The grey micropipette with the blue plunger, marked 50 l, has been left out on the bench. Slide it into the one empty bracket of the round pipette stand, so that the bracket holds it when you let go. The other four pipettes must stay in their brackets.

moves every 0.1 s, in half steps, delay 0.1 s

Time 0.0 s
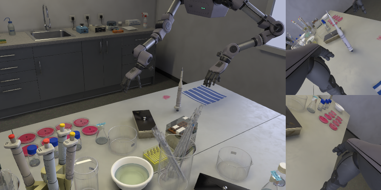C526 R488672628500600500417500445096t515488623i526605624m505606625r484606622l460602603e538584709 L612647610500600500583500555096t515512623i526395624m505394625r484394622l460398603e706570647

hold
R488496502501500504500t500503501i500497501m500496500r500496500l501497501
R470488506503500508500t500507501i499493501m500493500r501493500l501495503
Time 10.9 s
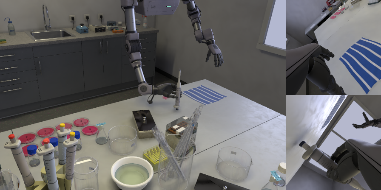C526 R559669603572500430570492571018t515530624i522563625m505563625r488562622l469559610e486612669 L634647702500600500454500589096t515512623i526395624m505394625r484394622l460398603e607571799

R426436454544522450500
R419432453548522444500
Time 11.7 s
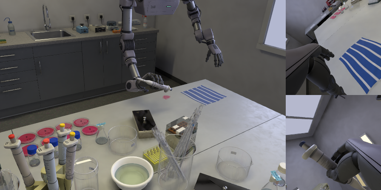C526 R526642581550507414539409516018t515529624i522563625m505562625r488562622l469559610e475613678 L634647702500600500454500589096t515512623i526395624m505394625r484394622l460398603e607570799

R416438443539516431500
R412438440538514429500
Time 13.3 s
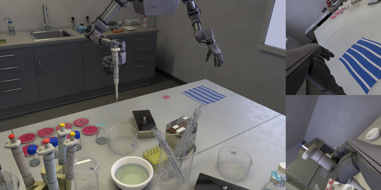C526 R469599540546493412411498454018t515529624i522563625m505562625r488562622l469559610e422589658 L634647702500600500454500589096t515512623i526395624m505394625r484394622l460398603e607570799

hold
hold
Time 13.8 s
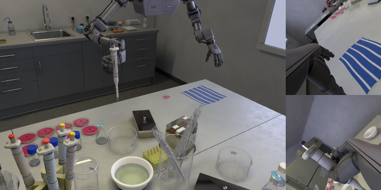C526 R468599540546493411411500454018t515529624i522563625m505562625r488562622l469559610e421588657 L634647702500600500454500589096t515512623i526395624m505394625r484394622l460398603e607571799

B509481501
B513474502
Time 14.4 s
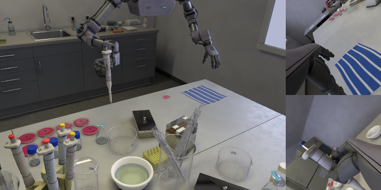C526 R460599526547493412412500453018t515529624i522563625m505562625r488562622l469559610e411588642 L624647689500600500453500588096t515512623i526395624m505394625r484394622l460398603e596570786

B527445504
B529441504
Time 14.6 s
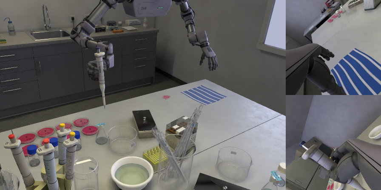C526 R453599515547493412412500453018t515529624i522563625m505562625r488562622l469559610e405588632 L617647680500600500453500588096t515512623i526395624m505394625r484394622l460398603e589570776

B529439505
B531437505
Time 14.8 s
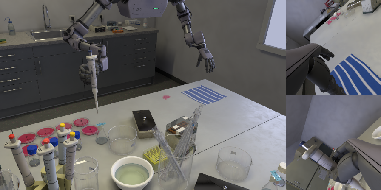C526 R446599504548493412412500452018t515529624i522563625m505562625r488562622l469559610e397588620 L608647669500600500452500588096t515512623i526395624m505394625r484394622l460398603e580570765

B532435505
B531437505
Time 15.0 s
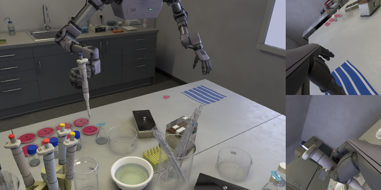C526 R439599491548493413413500452018t515529624i522563625m505562625r488562622l469559610e388589606 L600647658500600500451500587096t515512623i526395624m505394625r484394622l460398603e570570753

B531437505
B529441504
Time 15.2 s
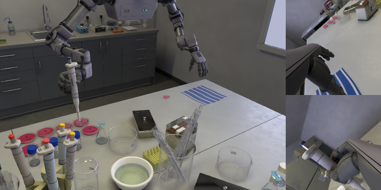C526 R431599478549493413413500451018t515529624i522563625m505562625r488562622l469559610e380588593 L591647646500600500451500587096t515512623i526395624m505394625r484394622l460398603e561570741

B528443504
Rt504531487i499482493m500493497 B525449504
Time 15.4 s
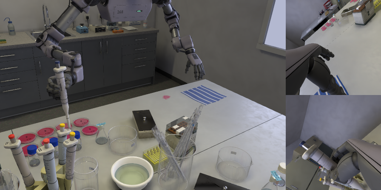C526 R424599465550493413413500450018t515529624i522563625m505562625r488562622l469559610e372588580 L583647634500600500450500587096t515512623i526395624m505394625r484394622l460398603e552570730

B523453504
B521458503
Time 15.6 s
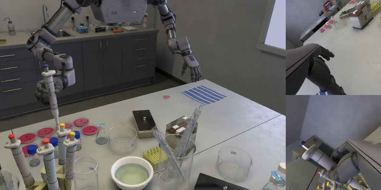C526 R418599454550493414414500450018t515529624i522563625m505562625r488562622l469559610e366588569 L576647624500600500450500586096t515512623i526395624m505394625r484394622l460398603e544571720

B518464502
B514472502
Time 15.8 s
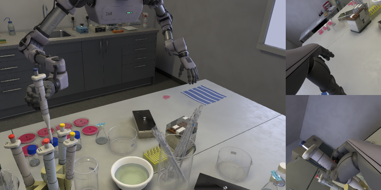C526 R413599445551493414414500449018t515529624i522563625m505563625r488562622l469559610e360588560 L570647616500600500449500586096t515512623i526395624m505394625r484394622l460398603e538571711

B510479502
B506487501
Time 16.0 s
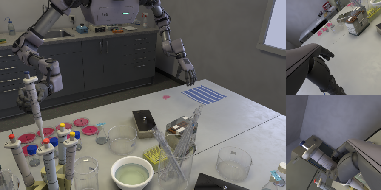C526 R410599439551493414414500449018t515529624i522563625m505563625r488562622l469559610e356588553 L566647610500600500449500586096t515512623i526395624m505394625r484394622l460398603e534571706

B502494500
hold
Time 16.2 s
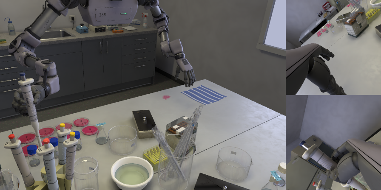C526 R408599436551493414414500449018t515529624i522563625m505563625r488562622l469559610e354588550 L564647607500600500449500586096t515512623i526395624m505394625r484394622l460398603e532571703

hold
hold
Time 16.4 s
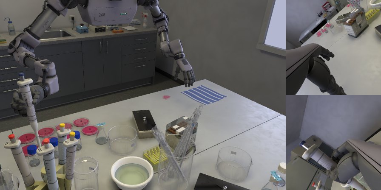C526 R408599436551493414414500449018t515529624i522563625m505563625r488562622l469559610e354588550 L564647607500600500449500586096t515512623i526395624m505394625r484394622l460398603e531571703

hold
hold
R509500488501500502500
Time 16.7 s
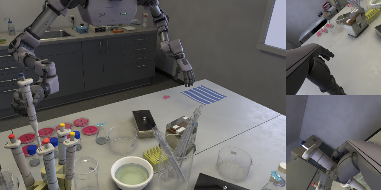C526 R408599436551493414414500449018t515529624i522563625m505563625r488562622l469559610e354588550 L564647608500600500449500586096t515512623i526395624m505394625r484394622l460398603e532571703

R518502472
R527504458499500504500
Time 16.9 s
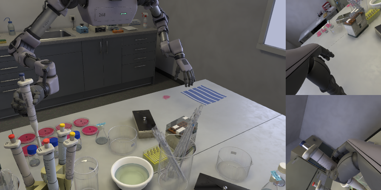C526 R408599435551494414414499449018t515529624i522563625m505563625r488562622l469559610e355589550 L564647608500600500449500586096t515512623i526395624m505394625r484394622l460398603e532571703

R533510450500500506500
R534518452500500506500
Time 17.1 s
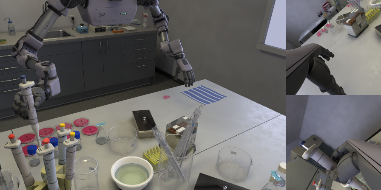C526 R411599431551494414414498449018t515529624i522563625m505563625r488562622l469559610e360592548 L564647607500600500449500586096t515512623i526395624m505394625r484394622l460398603e531571703

R529528458500500506500
R518542474
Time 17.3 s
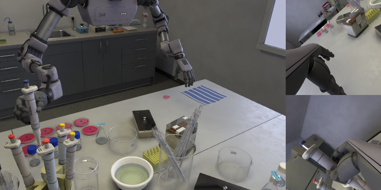C526 R414601427551495414414497449018t515529624i522563625m505563625r488562622l469559610e367596546 L564647607500600500449500586096t515512623i526395624m505394625r484394622l460398603e531571703

R510552488
R504558494
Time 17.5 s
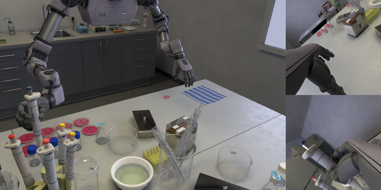C526 R417606422551496414414495449018t515529624i522563625m505563625r488562622l469559610e373599545 L564647607500600500449500586096t515512623i526395624m505394625r484394622l460398603e531571703

R501556497
R501556497
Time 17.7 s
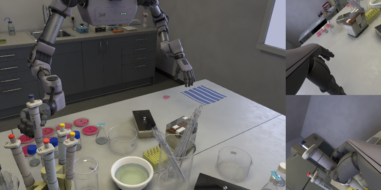C526 R418612421552496414414495449018t515529624i522563625m505563625r488562622l469559610e378601545 L564647608500600500449500586096t515512623i526395624m505394625r484394622l460398603e531571703

R501558497
R501558497
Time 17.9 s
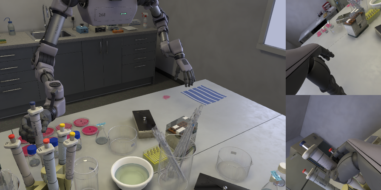C526 R418618421552496414414495449018t515529624i522563625m505563625r488562622l469559610e382603546 L564647607500600500449500586096t515512623i526395624m505394625r484394622l460398603e531571703

R501558497
R501556497500502500500
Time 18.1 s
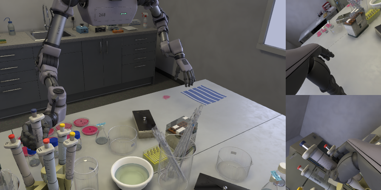C526 R418624421552496415414495448018t515529624i522563625m505563625r488562622l469559610e386605546 L564647607500600500449500586096t515512623i526395624m505394625r484394622l460398603e531571703

R501556496
R501550497
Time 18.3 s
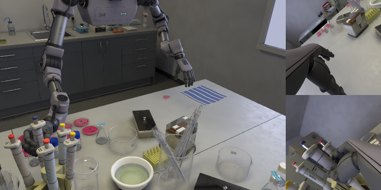C526 R418630421551496414414495449018t515530624i522563625m505563625r488562622l469559610e391606545 L564647607500600500449500586096t515512623i526395624m505394625r484394622l460398603e531571703

R501540497
R501528497
